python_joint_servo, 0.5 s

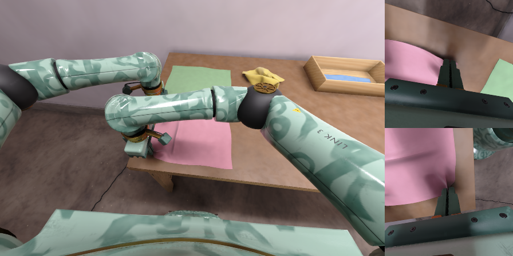R joints 86 -17 -96 80 110 -105 43, 354 166 30, -1 0 -100, -100 2 1, 2. L joints 92 34 -95 93 110 -96 -1, 526 161 29, 0 1 -100, 100 -2 0, 2. Torso joints 261. Base. Camera 169 4 481, 54 3 -84, 6 -100 0
right.servo_j([1.507, -0.300, -1.669, 1.395, 1.917, -1.829, 0.743])
right.gripper.move(0.002)
left.servo_j([1.601, 0.591, -1.662, 1.624, 1.928, -1.679, -0.025])
left.gripper.move(0.002)
torso.move(0.261)
base.move(0.000, 0.000, 0.000)

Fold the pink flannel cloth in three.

right.servo_j([1.614, -0.145, -1.617, 1.635, 2.039, -1.894, 0.837])
right.gripper.move(0.003)
left.servo_j([1.703, 0.482, -1.660, 1.598, 2.054, -1.757, 0.087])
left.gripper.move(0.003)
